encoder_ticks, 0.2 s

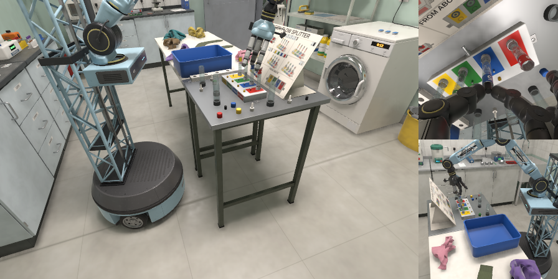R joints 0 41 -4 84 3 72 103, 747 -27 958, -27 1 -96, -29 -95 7, 7, tips 0 -16 175, 30 95 176, 0 14 178, -30 105 172. Torso joints 455. Base. Camera 518 -1096 1290, -1 80 -60, 100 -3 -5
2043,2509,1999,2999,2080,2864,3220,7,0,-16,175,30,95,176,0,14,178,-30,105,172,455,0,0,2048

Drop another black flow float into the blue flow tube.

2043,2511,1999,3000,2080,2861,3220,0,0,-9,173,30,96,176,0,2,173,-30,108,169,455,0,0,2048
